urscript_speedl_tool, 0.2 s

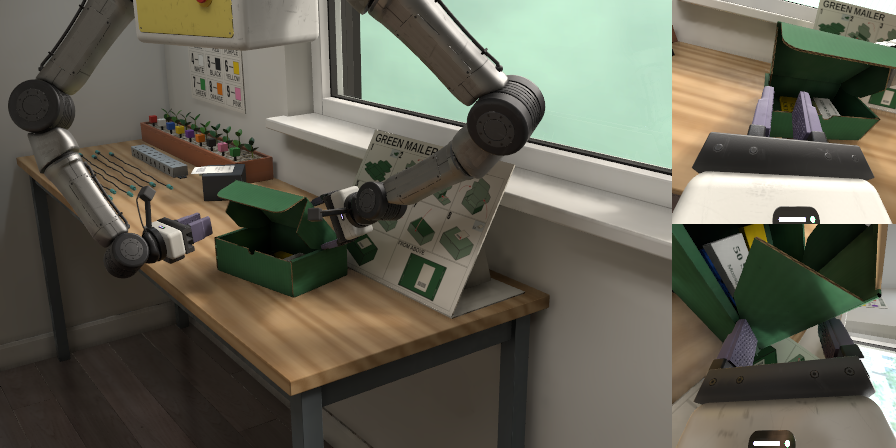R -41 518 1575, -65 44 62, -31 -90 31, 77. L -294 520 1597, 73 -11 67, 68 0 -74, 26. Base. Camera 1421, -1 31 95, 100 3 0

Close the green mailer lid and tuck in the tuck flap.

speedl(in_tool([0.000, 0.004, 0.050, 1.02, 0.04, -0.02]), a=5) # right
rq_move(35) # right
speedl(in_tool([0.056, 0.120, -0.007, -0.61, -0.21, -0.04]), a=5) # left
rq_move(254) # left
set_base([0.000, 0.000, 0.00])
